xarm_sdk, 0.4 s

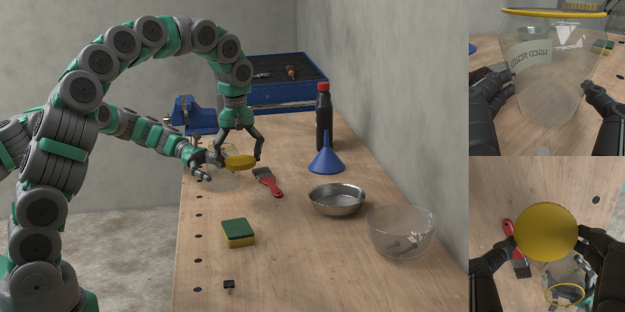R 638 -325 1016, 0 0 -100, -70 71 0, 75, tips 0 -48 145, 12 46 146, -12 43 147. L 720 -194 924, -13 -97 -22, -99 13 0, 89, tips 0 56 145, 12 -50 146, -12 -50 146. Camera -549 -1213 1570, 75 57 -35, 58 -81 -7
right.set_servo_cartesian([638.5, -325.5, 1016.4, 179.9, 0.3, -135.4])
right.set_gripper_position(508)
right.move_thumb(0.0, -48.3, 145.1)
right.move_index(11.5, 46.0, 146.5)
right.move_middle(-11.5, 42.5, 146.9)
left.set_servo_cartesian([720.1, -193.9, 923.9, 179.0, -77.3, -96.6])
left.set_gripper_position(601)
left.move_thumb(0.0, 56.4, 145.3)
left.move_index(11.5, -50.1, 146.4)
left.move_middle(-11.5, -49.5, 146.4)

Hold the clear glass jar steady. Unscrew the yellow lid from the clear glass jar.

right.set_servo_cartesian([632.4, -335.1, 919.2, 180.3, -0.1, -137.9])
right.set_gripper_position(408)
right.move_thumb(0.0, -23.5, 142.6)
right.move_index(11.5, 24.2, 144.2)
right.move_middle(-11.5, 25.2, 145.1)
left.set_servo_cartesian([720.1, -193.7, 924.3, 178.9, -77.3, -96.5])
left.set_gripper_position(501)
left.move_thumb(0.0, 29.5, 144.4)
left.move_index(11.5, -30.2, 145.7)
left.move_middle(-11.5, -32.3, 145.5)
